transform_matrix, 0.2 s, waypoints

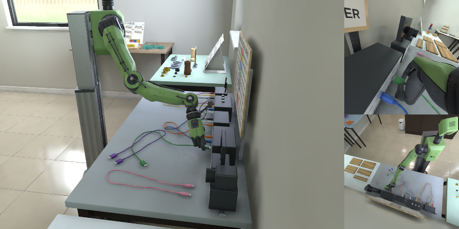R 481 -633 33, 28 -7 -96, -22 -98 1, 7, tips 19 31 107, 18 62 109, 6 45 62, -10 43 55. Base. Camera 226 -1652 663, 10 91 -41, 99 -11 0
matrix: 0.935 -0.220 0.278 0.481 -0.209 -0.975 -0.071 -0.633 0.287 0.009 -0.958 0.033; gripper: 0.007; thumb: 0.019 0.031 0.107; index: 0.018 0.062 0.109; middle: 0.006 0.045 0.062; ring: -0.010 0.043 0.055
base: 0.000 0.000 0.000

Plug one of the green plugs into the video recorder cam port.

matrix: 0.933 -0.229 0.278 0.486 -0.219 -0.973 -0.065 -0.634 0.286 0.000 -0.958 0.033; gripper: 0.000; thumb: 0.020 0.040 0.102; index: 0.019 0.052 0.104
base: 0.000 0.000 -0.001
